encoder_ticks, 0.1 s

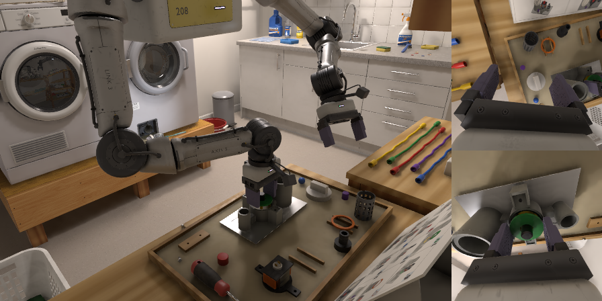R joints 14 15 -65 99 19 -93 -115, 292 -12 80, 0 -1 -100, 0 -100 1, 57. L joints 17 58 -61 123 15 -51 -132, 388 230 192, 54 -25 -80, -42 -91 0, 94. Torso joints 747. Base. Camera 761 -579 570, -65 62 -43, 70 71 -4
2210,2216,1312,3180,2263,995,736,57,2245,2707,1352,3449,2215,1472,542,94,747,0,0,2048

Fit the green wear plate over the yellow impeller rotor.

2209,2215,1310,3171,2261,1005,735,54,2245,2707,1352,3449,2215,1472,542,94,747,0,0,2048
